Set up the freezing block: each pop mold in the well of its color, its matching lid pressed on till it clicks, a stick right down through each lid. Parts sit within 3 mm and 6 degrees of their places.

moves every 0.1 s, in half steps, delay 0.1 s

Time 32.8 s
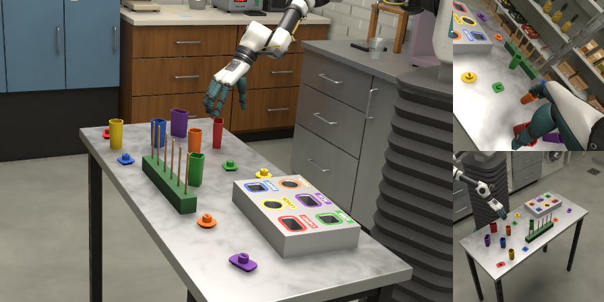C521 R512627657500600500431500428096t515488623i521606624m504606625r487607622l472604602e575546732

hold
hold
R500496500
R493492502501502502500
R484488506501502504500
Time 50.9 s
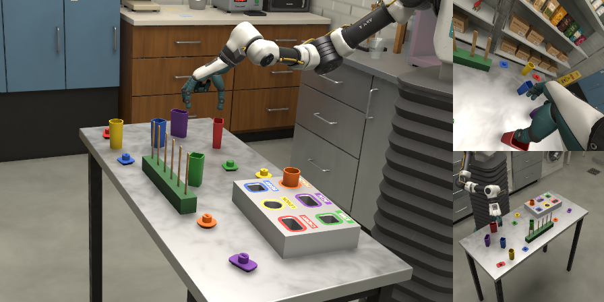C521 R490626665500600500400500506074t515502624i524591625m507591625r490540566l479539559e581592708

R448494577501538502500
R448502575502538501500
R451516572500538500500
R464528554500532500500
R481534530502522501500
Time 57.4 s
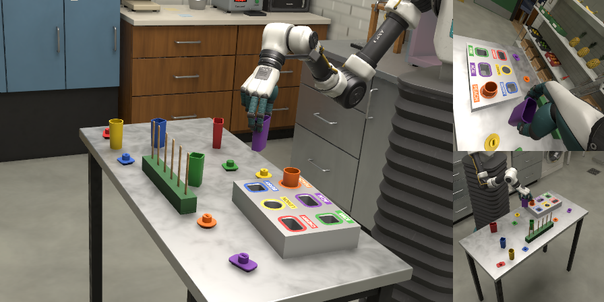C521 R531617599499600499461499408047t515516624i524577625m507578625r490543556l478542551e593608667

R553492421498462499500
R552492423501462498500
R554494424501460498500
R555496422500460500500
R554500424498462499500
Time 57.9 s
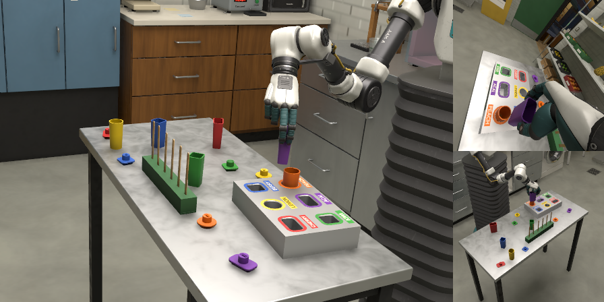C521 R544617579501600500495500400047t515516624i524577625m507578625r490543556l478542551e599605646

R554504424500464500500
R551516429500464500500
R545532436500462500500
R534542451498468499500
R520540474498478499500
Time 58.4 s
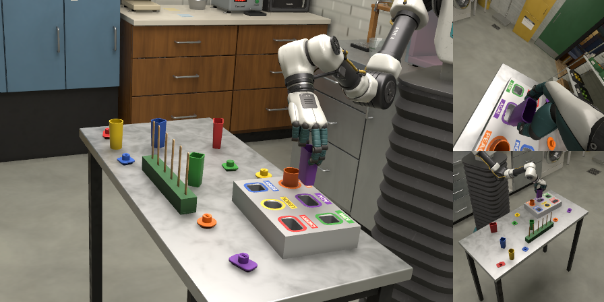C521 R557623560501600500530500405047t515516624i524577625m507578625r490543556l478542551e604597630

R508528492498488501500
R504514499499494502500
hold
hold
R502496499t503518497i498490498
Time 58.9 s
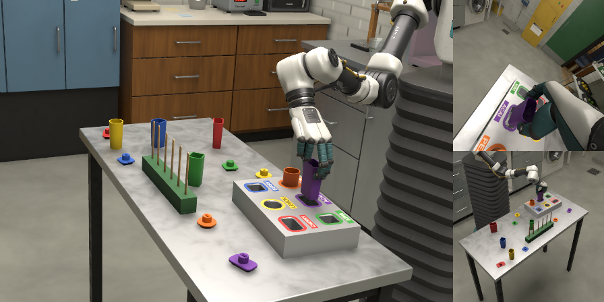C521 R558628559501600500536499407047t515516624i524577625m507578625r490543556l478542551e605597630

hold
hold
hold
R502510501501500498500
R500526500t500518497m500492499
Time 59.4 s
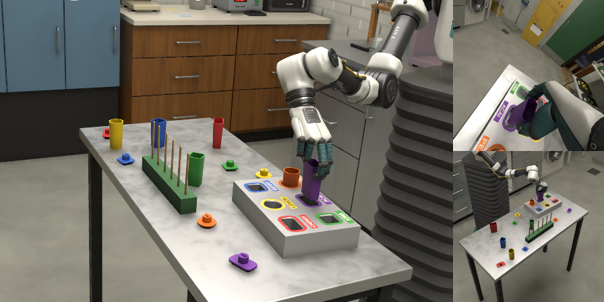C521 R558629559501600500536499407047t517515624i523577625m507577625r490543556l478542551e604597630

R500540500
R502544501
R504544501
R502540501
R502532501
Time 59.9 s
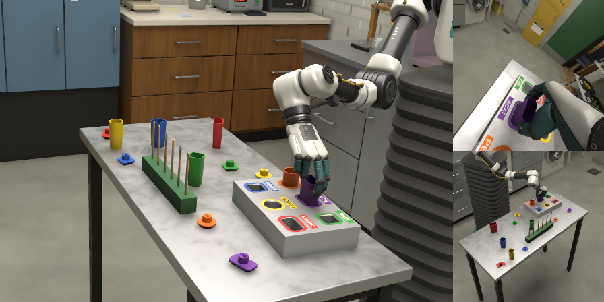C521 R557639559502600500536499407047t516515624i523577625m507577626r490543556l478542551e604598631

R502518501
R504506501
R504502501
Rt499518497i500490499
hold
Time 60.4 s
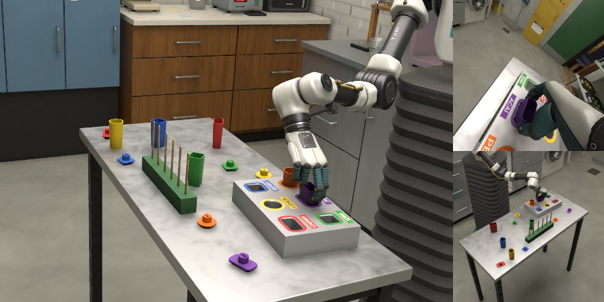C521 R557642559501600500536499407047t516515624i523577625m507577625r490543556l478542551e605599631

hold
Rt500509499i499495499m500496499
Rt501500500i499500500m500499500
Rt501498500i499502500m500502500
Rt501496500i500504500m500504500
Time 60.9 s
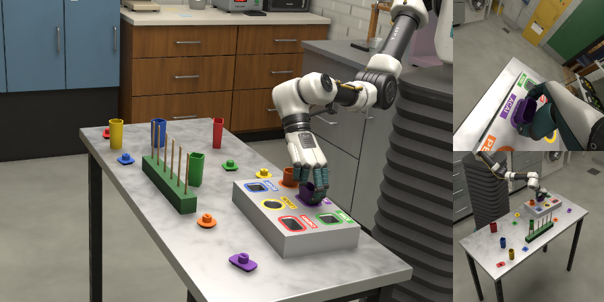C521 R557642558502600500536499407050t516513624i523578625m507578626r490543556l478542551e605599631

Rt500495500i500506500m500507500r500499502l500499501
Rt499497500i501505500r500498506l500499503
Rm500503500r500499505
Rl501499506
Rr500500502
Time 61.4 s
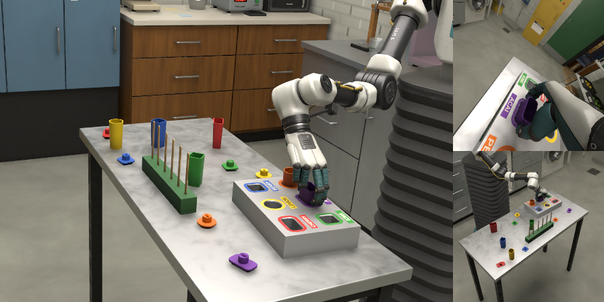C521 R557643559502600500536499407060t515509624i524584625m507585626r490541561l478540554e605599632

Rm500499500r500500502l500500503
Rr500500502l500500502
Rr500500502
Rr500500502
Rr500500502l501499501
R502484499
R502470499t500501500i500499500r500499501
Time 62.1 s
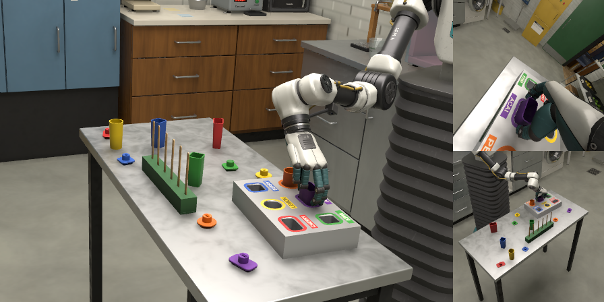C521 R557643559502600500536499407060t515509624i524584625m507584626r490541565l478539560e605599632

R504454501t500506500i500497500m499497499l500500499
R504446501t500501500i500499500m500499500
R504450501t500507500i500496500m500496500r500500499
R502460501t500499500i500500501m500501500r500500501
R502478501i500501500m500501500r500500501
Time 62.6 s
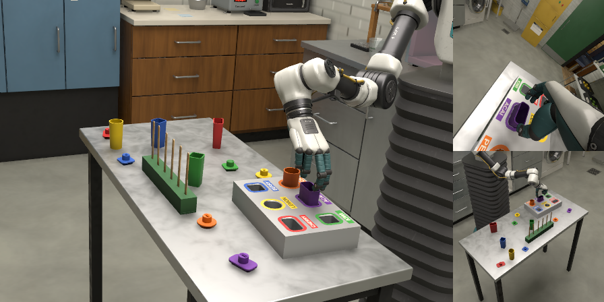C521 R557632559501600500536499407051t515514624i524581625m506581625r490540565l479539559e604598630

Ri500501500l500500501
hold
hold
B500497500
B501488500
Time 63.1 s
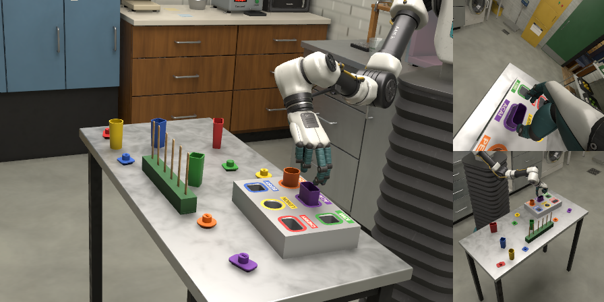C521 R557630559502600500536499407055t515512624i524582626m506582625r490540567l478539560e604597630

B501475500
B501463500
B502456501
B502453501
B502454500
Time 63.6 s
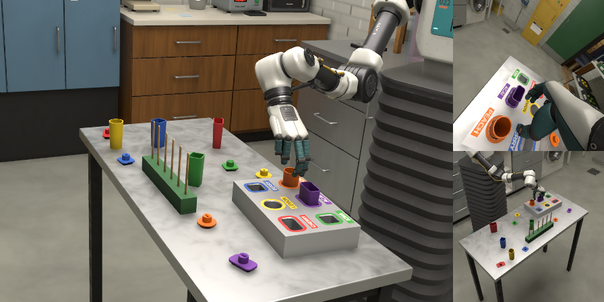C521 R544630570502600500536499407056t515512624i524582626m506582625r490540567l478539560e593597640

B502461500
R510494494 B501472500
B500485500
hold
hold
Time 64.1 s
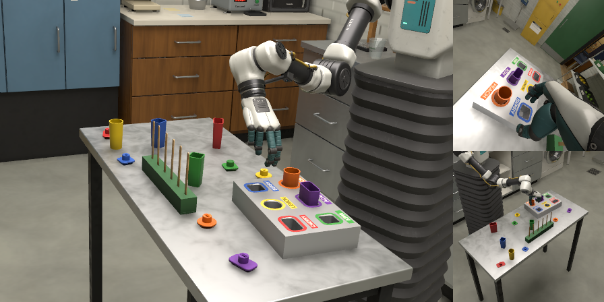C521 R533630580502600500536499407056t515512624i524582626m506582625r490540567l478539560e580597651

hold
hold
hold
R496498505
hold
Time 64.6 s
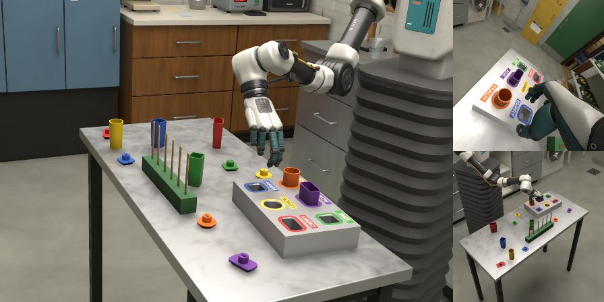C521 R533630580502600500536499407056t515512624i524582626m506582625r490540567l478539560e580597652

hold
hold
hold
R489496516500504500500
R472494534500510500500
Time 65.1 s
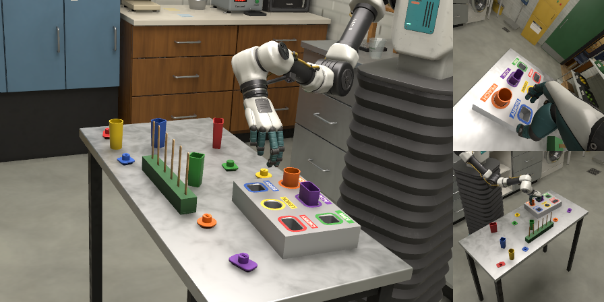C521 R533630581502600500535499406056t515512624i524582626m506582625r490540567l478539560e579598652

R450494559500520500500
R438494574500524500500
R431494585499528502500
R429492582499528502500
R429492582500528500500
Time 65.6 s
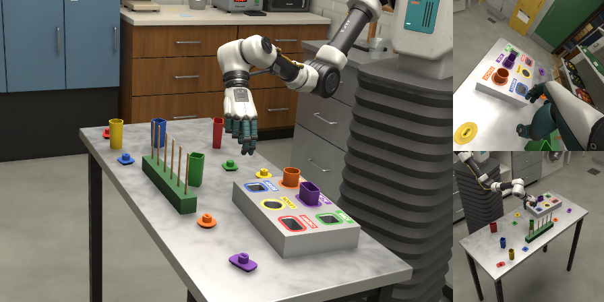C521 R518630597501600499517499401056t515512624i524582626m506582625r490540567l478539560e573602664

R429492582502528501500
R429492584502528501500
R428492586500528500500
R429490584499528502500
R429492584499530502500
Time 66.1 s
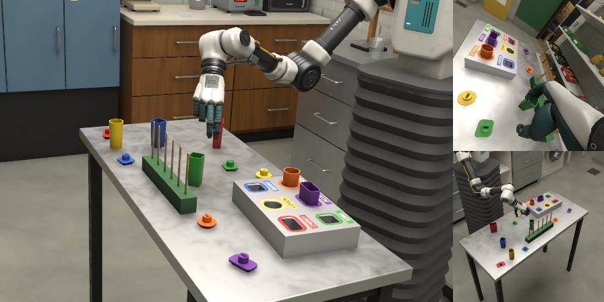C521 R497628621501600499490499401056t515512624i524582626m506582625r490540567l478539560e561602687

R429492584500528500500
R429492584502528501500
R427492584502528501500
R429492584501528502500
R429492584499528502500
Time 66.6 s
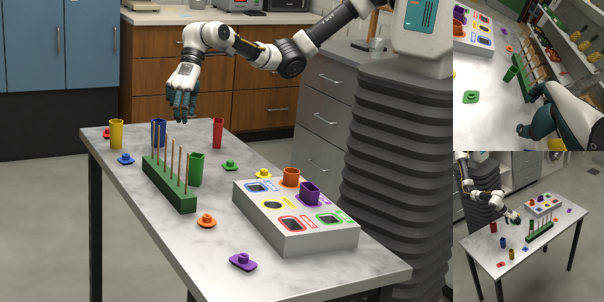C521 R480627641501600500467500405056t515512624i524582626m506582625r490540567l478539560e554597701

R429492584499528502500
R432502581500528500500
R441516571502526501500
R462530546502522501500
R484536520501514502500
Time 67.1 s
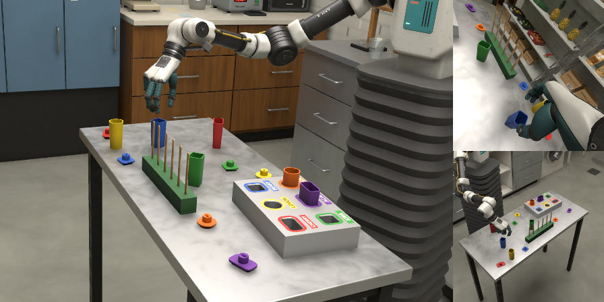C521 R462630661501600500444500417056t515512624i524582626m506582625r490540567l478539560e548589710

R499524504
R504508501
R504498499500502500500
R504498499
R504498499500500500500
